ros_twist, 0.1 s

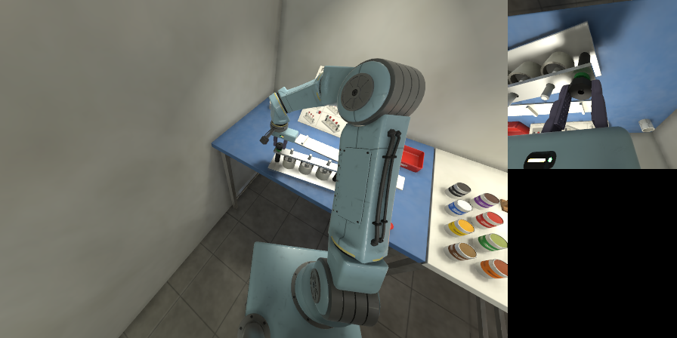R 561 167 124, 2 0 -100, 35 94 0, 31. Camera 14 194 638, 61 8 -79, 13 -99 0

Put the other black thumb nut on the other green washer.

twist: {linear: {x: 0.021, y: -0.020, z: 0.000}, angular: {x: 0.00, y: -0.01, z: -2.06}}
gripper: {position: 0.000}
